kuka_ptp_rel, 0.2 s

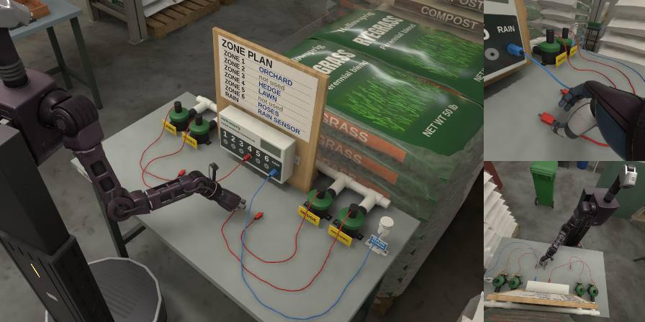R joints -9 14 36 90 -5 -50 80, 351 -504 50, 53 0 -85, -9 -99 -6, 28, tips 13 19 104, 20 59 105, 5 60 105, -8 34 55, -18 33 50. Torso joints 832. Base. Camera -534 -976 1232, 64 33 -70, 45 -89 0

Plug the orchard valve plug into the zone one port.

PTP_REL {A1 3.12, A2 0.38, A3 -0.80, A4 -6.13, A5 -1.50, A6 3.24, A7 0.39}
GRIP(28.1)
